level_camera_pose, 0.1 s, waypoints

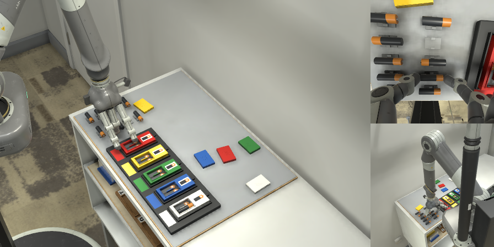R -285 1213 1269, 3 100 -4, 55 -6 -83, 47, tips 0 -37 176, 30 124 157, 0 34 178, -30 121 160. Base. Camera 1248, -2 69 72, 100 2 0
R429803567503600496555494417047t500500500i500500500m500500500r500500500 B500500500

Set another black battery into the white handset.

R429801567504600496556495418032t500502499i500493506m500495499r500499501 B501500500
